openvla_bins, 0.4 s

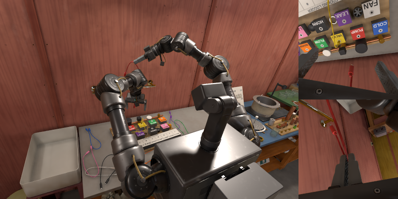R -79 -224 989, -87 42 24, 1 52 -86, 3. L -90 56 1131, -4 67 74, -100 -9 3, 110. Camera 922, 7 -86 -51

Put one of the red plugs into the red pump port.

128 128 128 128 128 128 0 130 116 148 128 128 128 254
